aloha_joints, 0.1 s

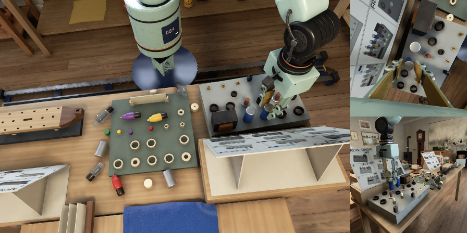R joints 11 40 93 0 47 104, 845 -154 136, 0 -1 -100, -91 41 0, 44. Torso joints 11. Base. Camera 963 -644 880, -39 27 -88, 68 73 -8
[0.184, 0.706, 1.621, -0.008, 0.814, 1.814, 0.25, 0.011, 0.000, 0.000, 0.000]

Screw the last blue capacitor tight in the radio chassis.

[0.184, 0.706, 1.623, -0.007, 0.811, 1.464, 0.25, 0.011, 0.000, 0.000, 0.000]
